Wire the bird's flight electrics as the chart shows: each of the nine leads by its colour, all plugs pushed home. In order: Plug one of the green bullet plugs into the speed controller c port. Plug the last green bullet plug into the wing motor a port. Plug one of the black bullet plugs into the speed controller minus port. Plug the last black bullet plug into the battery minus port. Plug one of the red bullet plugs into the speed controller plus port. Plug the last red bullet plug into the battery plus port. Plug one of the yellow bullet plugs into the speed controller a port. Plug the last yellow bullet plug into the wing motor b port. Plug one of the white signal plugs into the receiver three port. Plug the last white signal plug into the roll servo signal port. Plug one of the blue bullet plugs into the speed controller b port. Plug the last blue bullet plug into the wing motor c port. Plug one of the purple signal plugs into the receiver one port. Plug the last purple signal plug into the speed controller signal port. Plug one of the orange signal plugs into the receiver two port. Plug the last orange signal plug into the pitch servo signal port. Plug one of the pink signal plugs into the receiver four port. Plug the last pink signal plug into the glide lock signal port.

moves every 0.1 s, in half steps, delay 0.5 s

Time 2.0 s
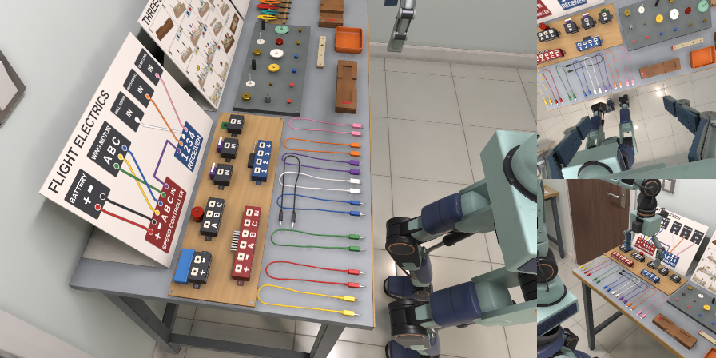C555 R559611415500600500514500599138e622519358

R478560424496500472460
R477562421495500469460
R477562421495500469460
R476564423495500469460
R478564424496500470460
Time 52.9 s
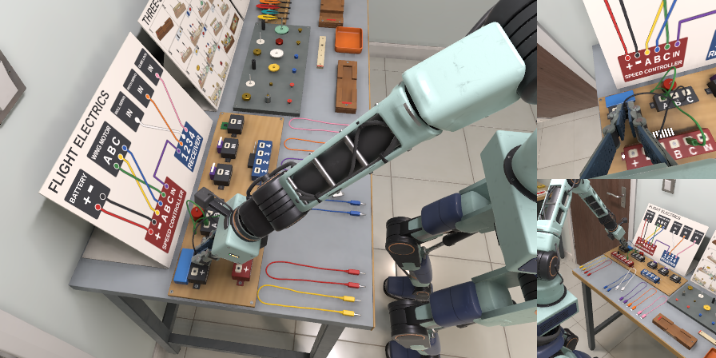C555 R467677328446584508514500599008e563553324

R503510499
R503504499
R503500499
R504498500
hold
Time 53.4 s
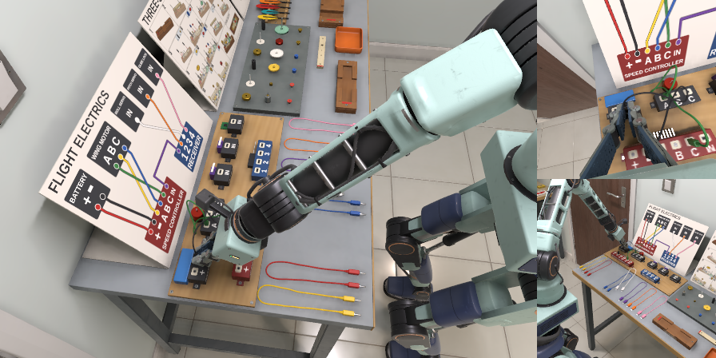C555 R467678328446583508514500599008e563554323

hold
R504496500499500497510
R505496498499500497505
R503496499500500500500
hold
hold
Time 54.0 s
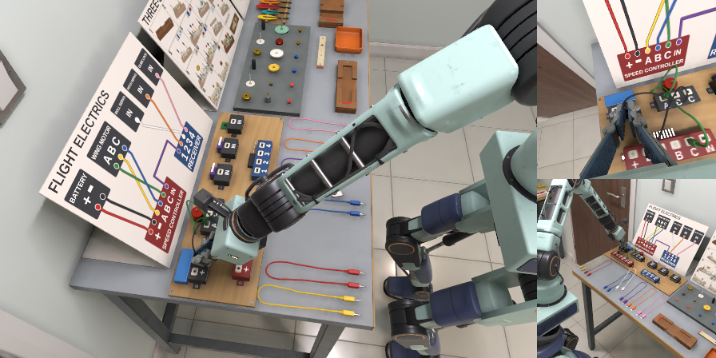C555 R467678328446584508514500599008e563553324

R499502502
R500500500
R503492499
R507478499
R509468500
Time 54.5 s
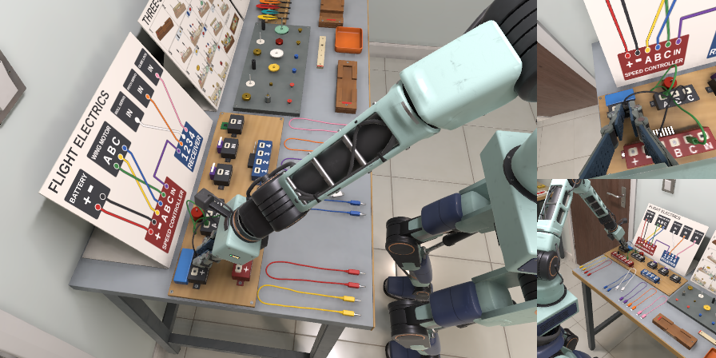C555 R468678327447584508514500599013e563553324

R512460499499500497511
R519452498498500495500e522462539
R528448496498500486500e521460560
R537450495497500474500e511468576
R543458493496500465500e503482574
